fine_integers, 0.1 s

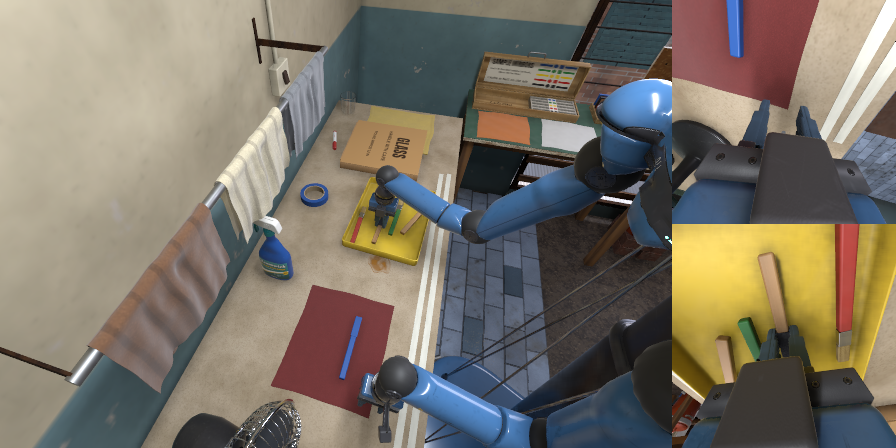R 522 -439 860, 0 0 -100, 99 -11 0, 17. L 438 186 897, 17 0 -99, -98 3 -17, 40. Base. Camera 449 448 1845, 18 -64 -75, -97 -26 -1
52229,-43870,85986,23368,20969,68,1693,43760,18612,89663,-21011,21590,-1838,4008,0,0,0

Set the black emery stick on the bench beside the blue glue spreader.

52185,-43868,86171,23365,20967,71,0,43760,18612,89664,-21011,21590,-1838,4008,20,-10,0
